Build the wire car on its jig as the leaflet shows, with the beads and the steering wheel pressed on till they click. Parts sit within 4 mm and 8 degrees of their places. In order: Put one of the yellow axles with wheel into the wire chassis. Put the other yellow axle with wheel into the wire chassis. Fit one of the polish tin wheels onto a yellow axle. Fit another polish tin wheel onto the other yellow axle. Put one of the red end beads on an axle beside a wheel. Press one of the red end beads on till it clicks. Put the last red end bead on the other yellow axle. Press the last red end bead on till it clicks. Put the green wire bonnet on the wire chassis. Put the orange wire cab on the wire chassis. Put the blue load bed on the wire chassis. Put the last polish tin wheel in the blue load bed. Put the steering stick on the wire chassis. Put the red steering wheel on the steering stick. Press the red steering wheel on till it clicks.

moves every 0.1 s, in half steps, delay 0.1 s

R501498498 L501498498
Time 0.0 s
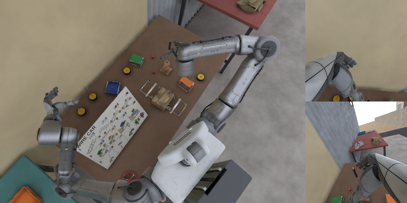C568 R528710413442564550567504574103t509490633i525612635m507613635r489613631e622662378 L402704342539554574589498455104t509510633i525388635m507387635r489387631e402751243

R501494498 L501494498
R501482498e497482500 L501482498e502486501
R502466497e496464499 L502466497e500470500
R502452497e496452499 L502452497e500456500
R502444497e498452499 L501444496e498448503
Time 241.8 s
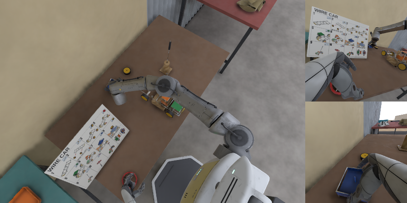C568 R439792400445579527547503588058t510500634i517601636m507548568r489547560e525704353 L484778248546564562581500441039t512487634i516411635m507453580r489457572e479735115

R504474499t500514501
R507462500t500514501
R522452499t500513501
R538446494500502500500t500513501
R554444492500504500500t500513501
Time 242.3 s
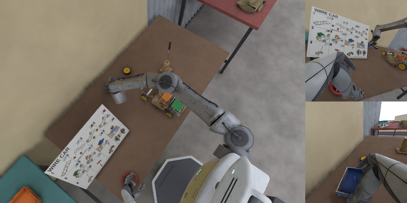C568 R440785400445579527547503588058t510500634i517601636m507548568r489547560e527698356 L484778248546564562581500441039t512487634i516411635m507453580r489457572e479735115

R560444490500504500500t500513501
R561444492499506498500t500513501
R561444492499506498500t500513501
R561446492499506498500t500513501
R563448491500506500500t500513501
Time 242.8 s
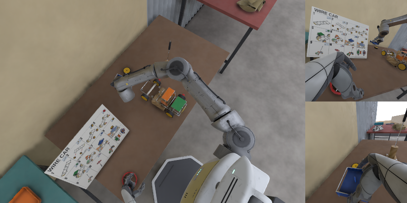C568 R456770398446578530551503586058t510500634i517601636m507549568r489547560e540680367 L484778248546564562581500441039t512487634i516411635m507453580r489457572e479735115

R567452490499506498500t500513501
R572458489497506500500t500513501
R576470488497506500500t500513501
R579482489500508500500t500513501
R580494487500508500500t501513501
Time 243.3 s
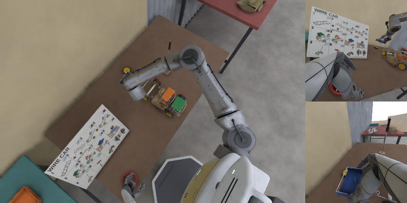C568 R473760395447579532555503583058t510500634i517601636m507549568r489547560e553670373 L485778248546564562581500441039t512487634i516411635m507453580r489457572e479735115

R580504487500508500500t501513501
R580512487499508498500t501513501e533494511
R579520489499508498500t501513501
R578522487500506500500t501513501
R578526487500506500500t501513501
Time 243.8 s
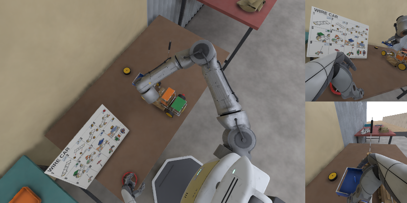C568 R493762392449578535560504580058t510500634i517601636m507549568r489547560e564669376 L485778248546564562581500441039t512487634i516411635m507453580r489457572e479735116

R562532489499506498500t501513501
R538542494t501513501
R515538496t501513501
R504520499t501513501
R502502499t501513501
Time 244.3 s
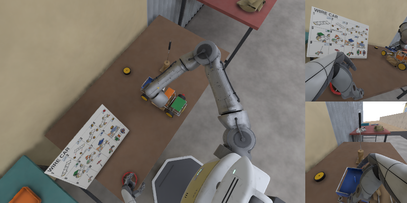C568 R503771390450579536563504578058t510500634i517601636m507549568r489547560e566673378 L484778248546564562581500441039t512487634i516411635m507453580r489457572e479735116

Rt501513501
Rt501513501
R502500499503502500500t501513501
R500504497504504502500t501513501
R501508494t501513501
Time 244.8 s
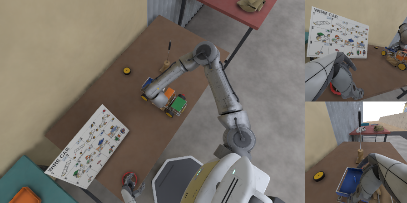C568 R504771390450578537563503578058t510500634i517601636m507549568r489547560e566673378 L485778248545564562581500441039t512487634i516411635m507453580r489457572e479735116

R502512496t501513501
R503514498t501513501
R502512499t501513501
R500508500t501513501
R502508499
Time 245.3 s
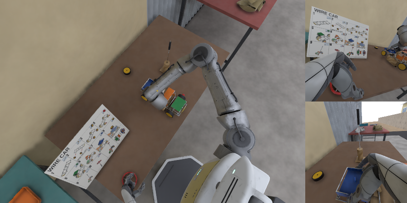C568 R503775390450578539564503577058t510500634i517601636m507549568r489547560e564677377 L485778248545564562581500441039t512487634i516411635m507453580r489457572e479735116

R502508499
hold
hold
hold
Rt501509501i500490501
